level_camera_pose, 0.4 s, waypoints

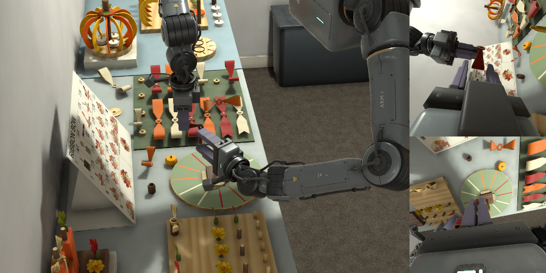R -75 1029 1426, -1 100 0, -3 0 100, 9. L -24 1035 1357, -62 -5 78, -4 100 2, 43. Base. Camera 1255, -1 60 80, 100 2 0
R481757607499600500497500600009 L494759589438495578496600502043 B500500500

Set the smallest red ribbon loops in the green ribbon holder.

R481757606499600500497500600007 L492759591438496578496600502043
